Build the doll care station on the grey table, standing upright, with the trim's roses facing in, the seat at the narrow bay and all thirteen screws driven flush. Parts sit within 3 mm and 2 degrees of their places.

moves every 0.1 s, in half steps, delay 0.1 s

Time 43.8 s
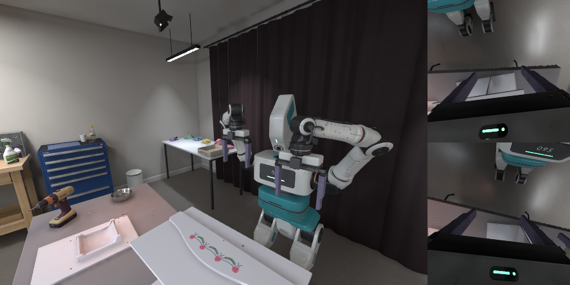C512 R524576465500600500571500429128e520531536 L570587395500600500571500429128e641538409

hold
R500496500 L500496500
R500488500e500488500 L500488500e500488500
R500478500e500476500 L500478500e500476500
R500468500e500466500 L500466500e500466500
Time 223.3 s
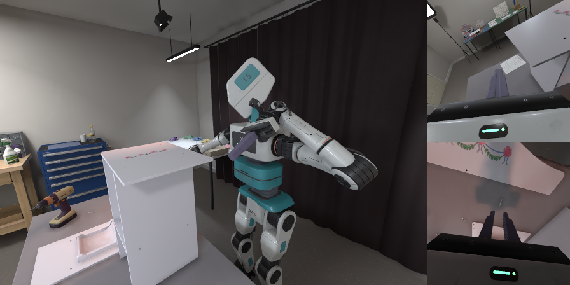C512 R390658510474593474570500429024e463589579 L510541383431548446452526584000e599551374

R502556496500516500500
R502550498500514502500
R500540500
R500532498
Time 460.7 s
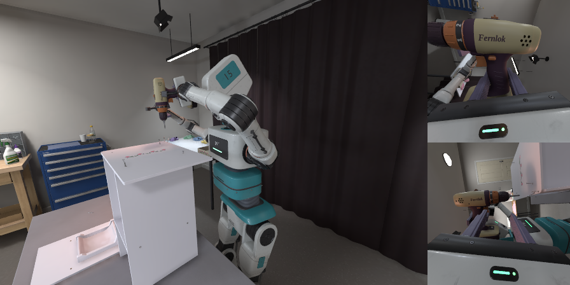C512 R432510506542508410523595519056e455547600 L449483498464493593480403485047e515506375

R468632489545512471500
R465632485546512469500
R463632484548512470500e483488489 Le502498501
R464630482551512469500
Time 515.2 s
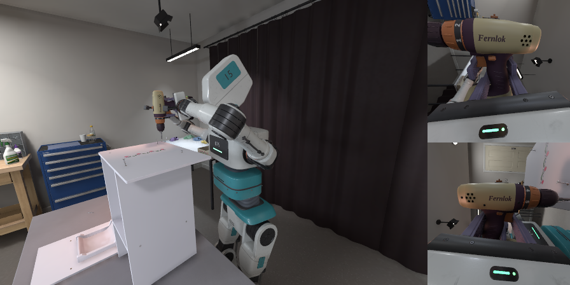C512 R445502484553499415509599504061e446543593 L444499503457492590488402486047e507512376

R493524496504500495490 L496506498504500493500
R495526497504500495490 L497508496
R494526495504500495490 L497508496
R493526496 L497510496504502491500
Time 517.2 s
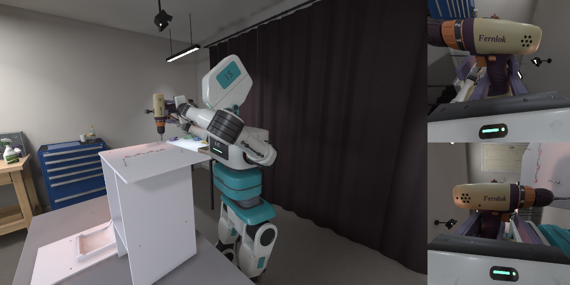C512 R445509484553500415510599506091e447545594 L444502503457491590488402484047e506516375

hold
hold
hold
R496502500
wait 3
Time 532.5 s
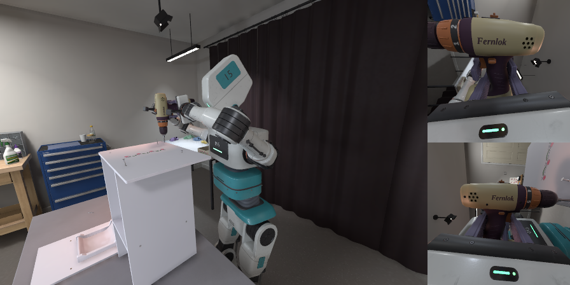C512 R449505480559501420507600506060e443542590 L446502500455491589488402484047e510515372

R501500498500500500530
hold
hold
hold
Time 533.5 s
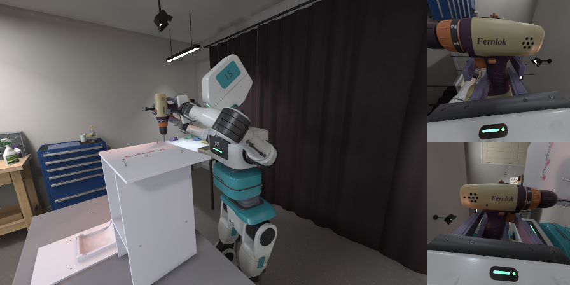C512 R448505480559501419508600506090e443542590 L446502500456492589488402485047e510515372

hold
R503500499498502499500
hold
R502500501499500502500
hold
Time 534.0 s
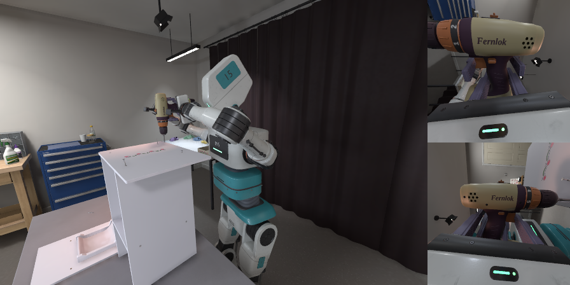C512 R449505480558500419508600505090e444543591 L446502500456492590488402485047e510515372

R501500498
hold
hold
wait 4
R501476498500498500500 L499470497
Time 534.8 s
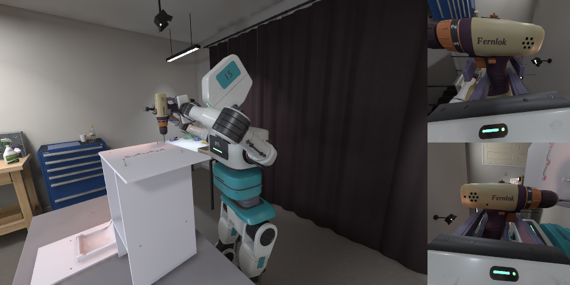C512 R449505480559500419507600505090e444543590 L446502500456492590488402485047e510515372

R498454495500496500500 L495444496
R489452481500496500500 L489436481
R482468469502496501500 L480454468
R472490457502496501500 L470472456
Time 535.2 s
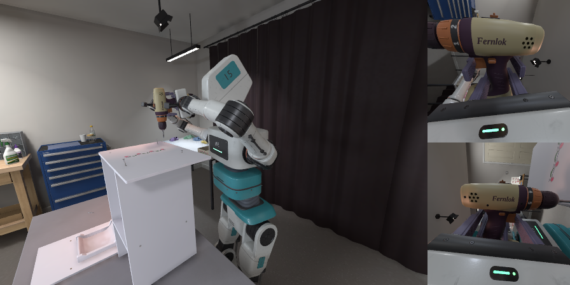C512 R447497478561500421507600505091e438538583 L445493497456493590487402486047e514510373

R472506457500496500500 L469488458502498501500
R485510475 L481492475
hold
L504490502
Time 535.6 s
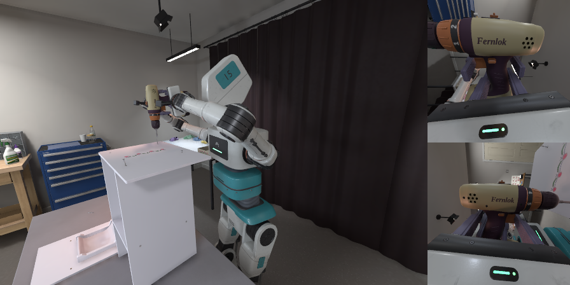C512 R442496471562499422508600506091e434537578 L439492490456491589487402484047e513513371

hold
R503506499502498501500
hold
hold
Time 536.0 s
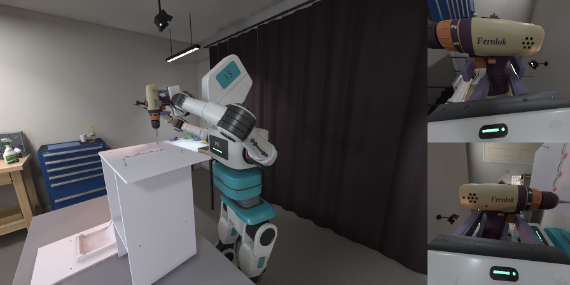C512 R442496471562499422508600506091e434537578 L439492491456491589487402484047e514513371

R504506502
hold
hold
R502512496501502503500 L502496496
R501516494501504503500 L500498496
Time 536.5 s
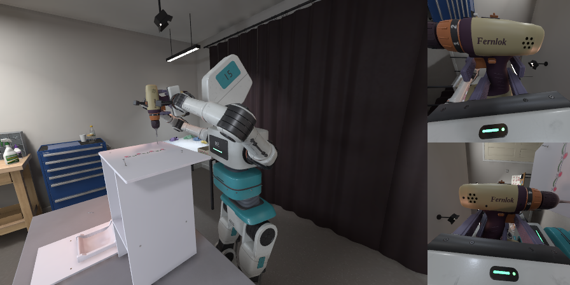C512 R442497471562500422508600506091e434537578 L439493490455491589487402484047e514513371

R502514492502504501500 L500496496
R503512495502504501500
R504512495503506504500
R506512496503506504500
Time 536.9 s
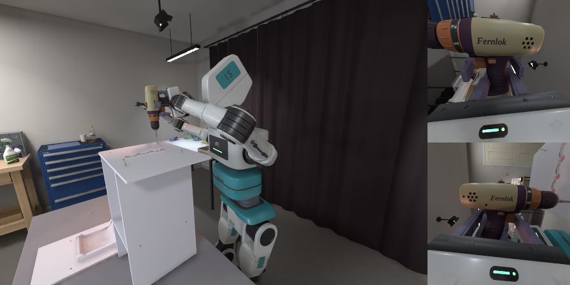C512 R442497470559499419508600505092e435537579 L439493489455491589487402483047e513514370

hold
hold
hold
hold
hold
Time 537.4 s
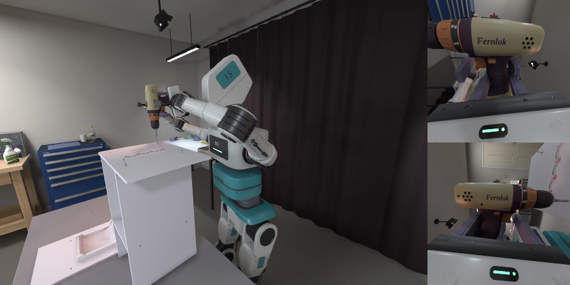C512 R442499469558501418508600506090e436538580 L439493490455492589487402484047e514514371

L504498502
R503500499 L504500502
R503500499 L502502501
R503502499 L502502501
R503502499498498499500 L502502501
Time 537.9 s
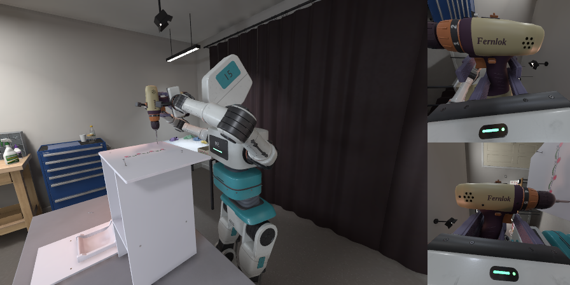C512 R442499469558501418507600506090e436537580 L439494490455492589487402484047e514514370

R503502499 L503502499
R503502499500500500500 L501504498
R502504501 L501504498
L502500501
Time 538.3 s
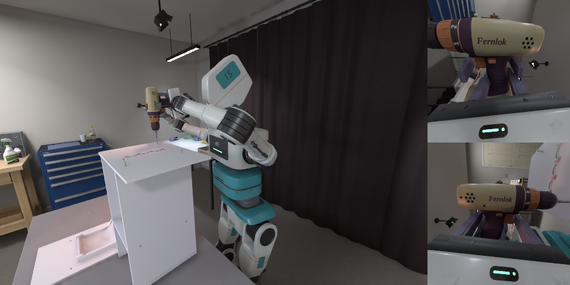C512 R442500469558500419508600506090e436538580 L439495490455492589487402485047e513515370

R501502503 L501500503
R503502504501500498500 L500500504
R504500506 L504498506
R503500508 L503498508
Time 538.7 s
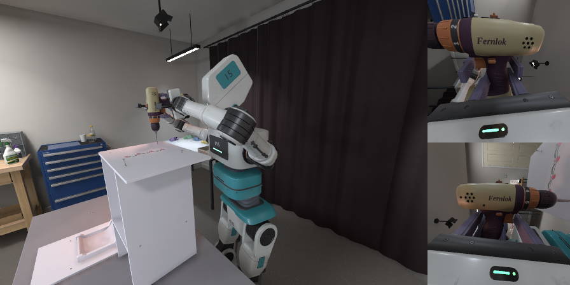C512 R443500469558500419509599506090e436538581 L440496490455492589488402485047e513515370

R504500506 L505498509
R503500504
L503498504504502495500
R502502501
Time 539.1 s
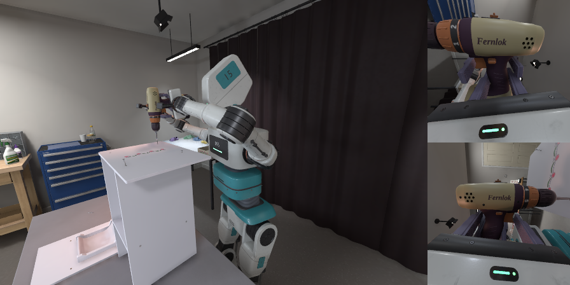C512 R443501470558500419509599506090e437539581 L440496491455493589489402486047e513514371

R502502501501500498500
hold
hold
hold
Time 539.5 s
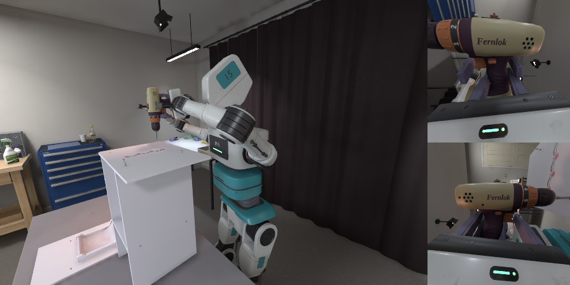C512 R443501471558500419509599507090e437539582 L440496491456493589488402486047e513514371

hold
R498500504 L502498505
R496500507500502500500
R497498512498504499500 L503498508
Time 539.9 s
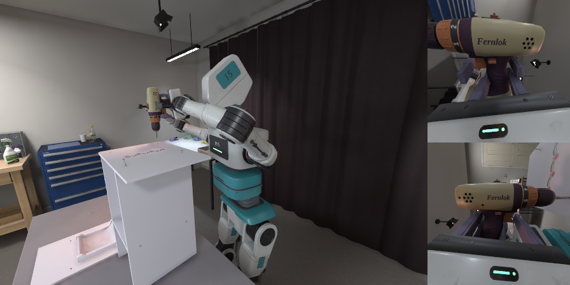C512 R443501471558500418509599507090e437539582 L440496491456493589489402487047e513514371

R497498512497506501500 L503496508
R496498509 L503496508
R496498507498504499500
R497500505
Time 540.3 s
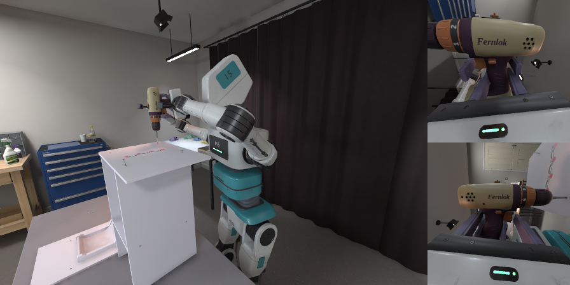C512 R442501473555499417509599505090e438540584 L440496492455494589488401487047e513513372

R501500503500500500500 L503496504
R502500501
hold
hold
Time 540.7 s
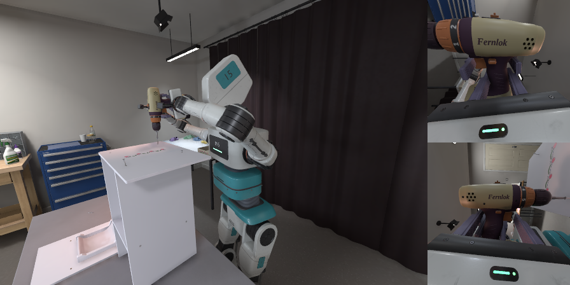C512 R441501473555499416510599505090e439540585 L440496493456493589488402487047e513513372

hold
hold
R499500502
hold
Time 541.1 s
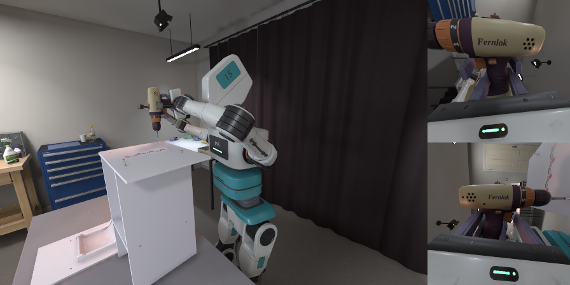C512 R441501473555499416510599505090e439540585 L440496493456493589488402487047e513513372

hold
hold
R500498500 L500496500
L499494502
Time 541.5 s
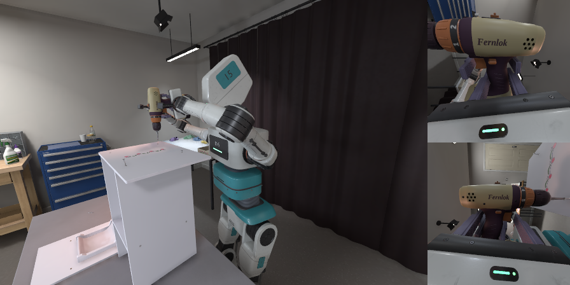C512 R441501474555499416510599505090e439540585 L440496493456493589488402486047e513513372

R499498502499500502500
R498498504 L498494504
R498498504 L497494505
R497498505 L496494507
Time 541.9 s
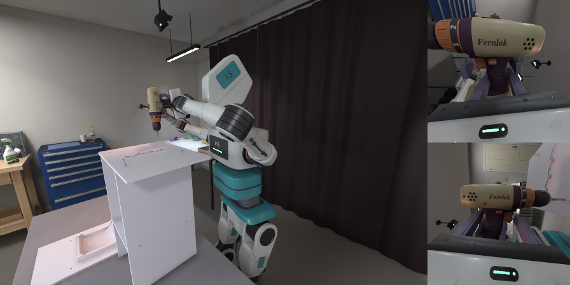C512 R441500474555499416509599504090e439540585 L440496493456493589487402486047e512513372

hold
R499500502
L502496501
hold
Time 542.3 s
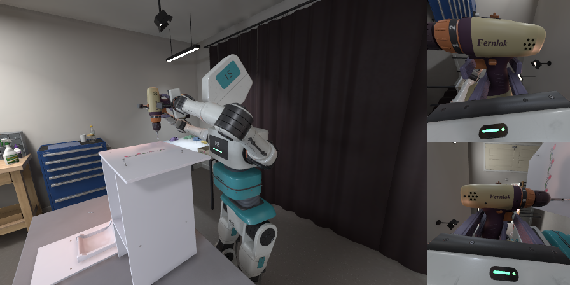C512 R440500475554499416509599504090e439540585 L439496494456493589487402486047e512513372

hold
hold
hold
R504502497 L504496497
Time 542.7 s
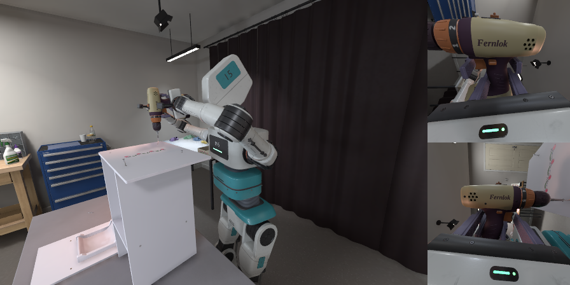C512 R440500475555499416509599504090e439540585 L439496494456493589488402486047e512513372

R508502493 L507496495
R509500491 L509496491
R511498492 L509498491
R511498492 L509498491
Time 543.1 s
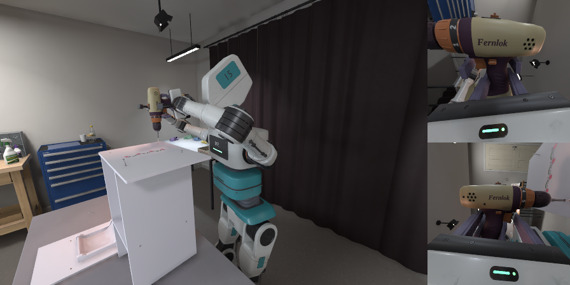C512 R441501473554499416509599504090e439540585 L441496492456492589488402485047e512514371

R509500491 L509498491
R506500492 L507498490
R506500492e504492502 L507498490
Re504492502
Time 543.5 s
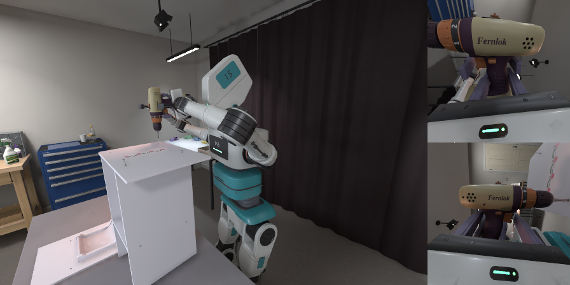C512 R443501471555499416509599504090e439539584 L442496490456491590488402485047e514515369

R504500497
hold
R500500500
hold
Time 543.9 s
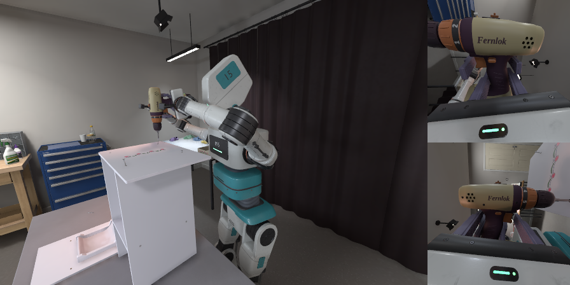C512 R444501471555499416509599504090e439539584 L443496490456492590488402485047e515515369

hold
hold
hold
R500498500 L498494499
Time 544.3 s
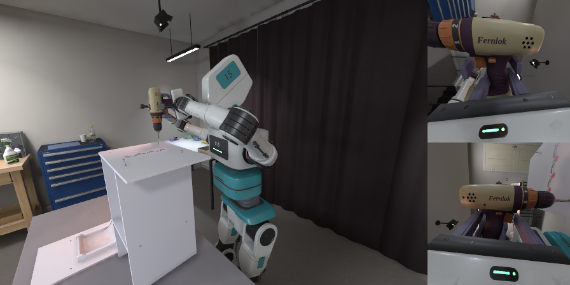C512 R444501471555499416509599504090e439539584 L443496490456492589487402485047e515515369

R502496501 L501488498499500502500
R502496501 L502488501
R497498501 L497498501
R495500502 L495494502
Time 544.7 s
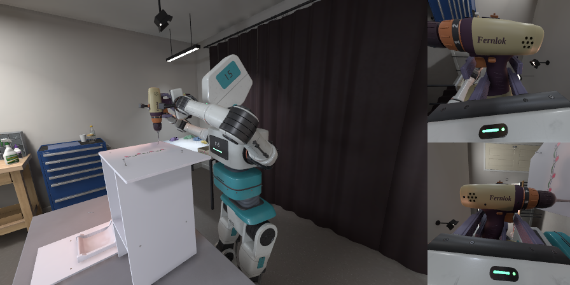C512 R443500471555499416509599504090e439539584 L442496490456492589487402485047e515514369

R496500503 L495496502
hold
R498500499 L497496501
hold
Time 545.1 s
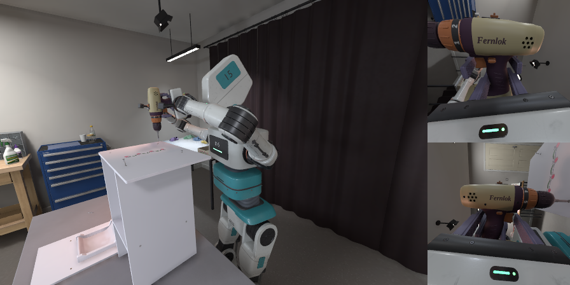C512 R442500472555499416509599504090e439539584 L442495491456493589487402485047e514514370

R500500500
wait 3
L500494500
R500498500499500502500
L498494499
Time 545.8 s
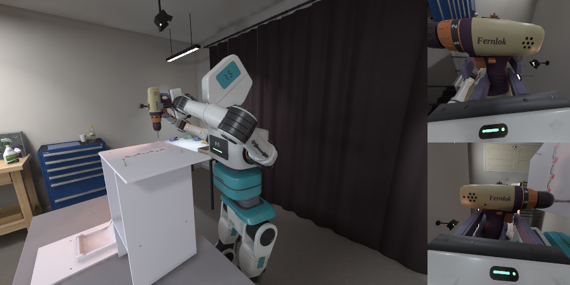C512 R442500472555499416509599504090e439539584 L441495491456492589487402485047e514514370

R497498501 L497494501
L497494501
R496500503 L496494503
R497500501
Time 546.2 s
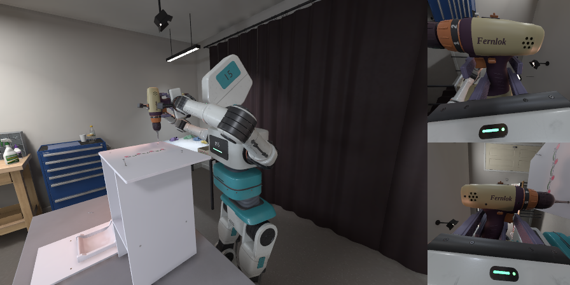C512 R442500472555499416508600504090e438539584 L441495491456493589486402485047e514514371

R497500501 L497494501501500503500
hold
hold
hold
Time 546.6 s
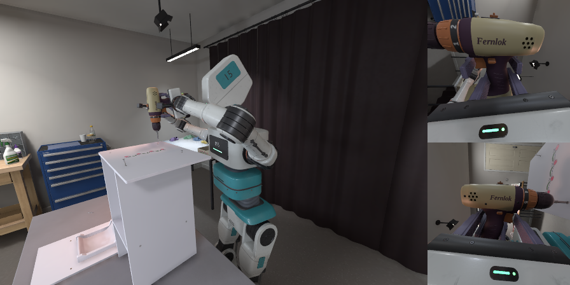C512 R441500472555499416508600504090e438539584 L440495491456492589486402485047e513514371

hold
hold
hold
hold
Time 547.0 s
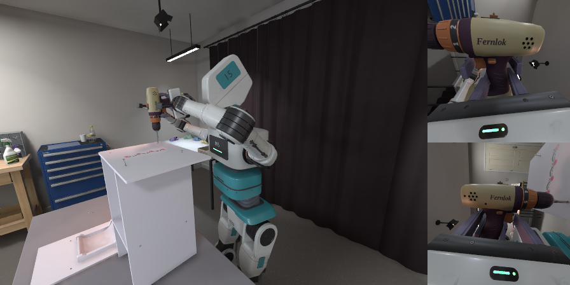C512 R441500472555499416508600504090e438539584 L440495491456492589487402485047e513514371

hold
hold
hold
hold
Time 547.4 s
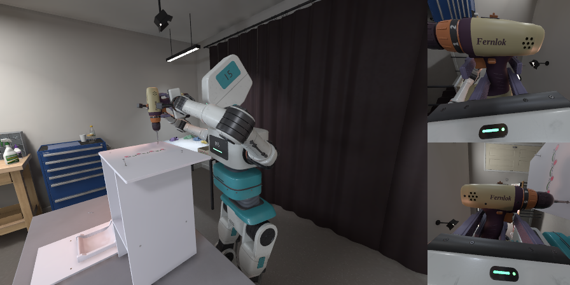C512 R441500472555499416508600504090e438539584 L440495491456492589487402485047e513514371

R500500500
R499500502 L499496502
R498500504 L498496504
L496496503
R499498502
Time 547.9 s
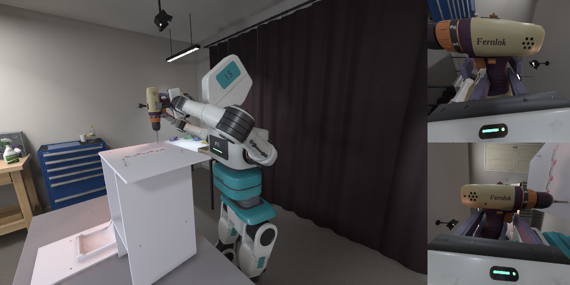C512 R441500472555499416508600504090e438539584 L439495492456492589487402485047e512514371

hold
R501502498501500498500 L500498500
R501504498501500498460 L502500501500500500500
R500504500501500498460 L502502501501500498500
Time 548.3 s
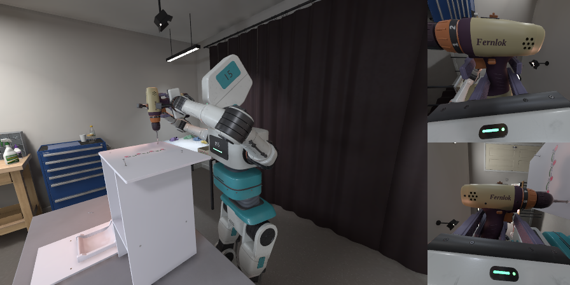C512 R440500472555499416509599504090e438539584 L439495492456492589487402485047e512514371

R500502500501500498460
R500502500
R500504500500500500460 L498504499
R496520498504500500490 L496504498504500495500
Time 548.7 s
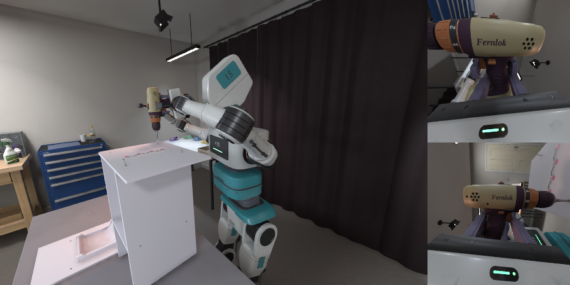C512 R441499473554497416509600503063e438539584 L439496492456492589488402486047e512514371

R499522497506500496490 L498506499
R497526496507500495490 L498512499
R495526496507500495490 L496512498504500493500
R494526495507500495490 L495512497
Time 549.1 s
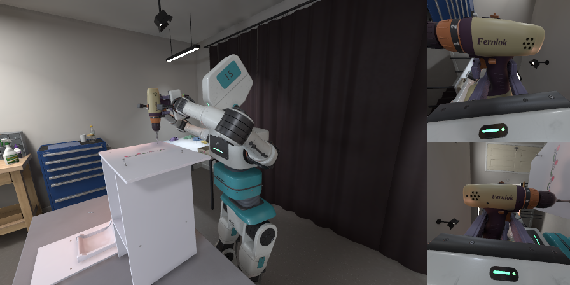C512 R441500473554497416508600502061e439540584 L440496492456491589489402485047e511516371

R494526495 L495512497
R494528495 L495514497
R494528495508500493500 L495514497
R492528494 L495514497
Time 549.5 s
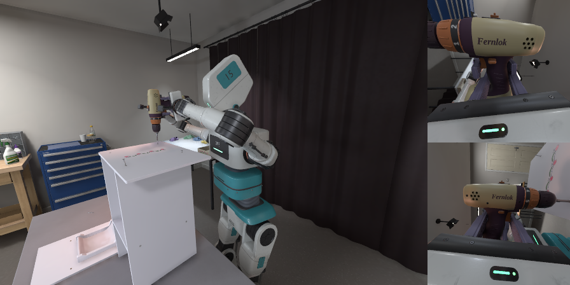C512 R441501473554497416508600502061e439540585 L440498492455491589489402485047e511517370

R492528494 L493512496
L493512496
R492526494 L493512496
R494526495 L495512497
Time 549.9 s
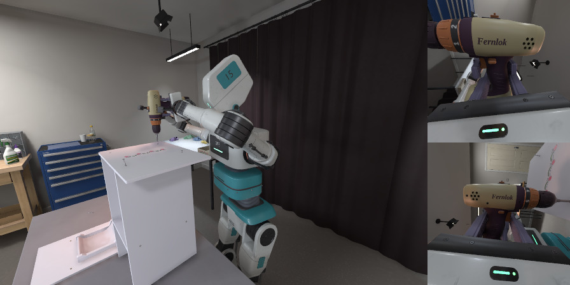C512 R441503473554497416508600502061e439541585 L440499492455491589489402485047e511518370

R494526495 L495512497
R494526495 L495512497
R494526495 L495512497
R494526495 L495512497
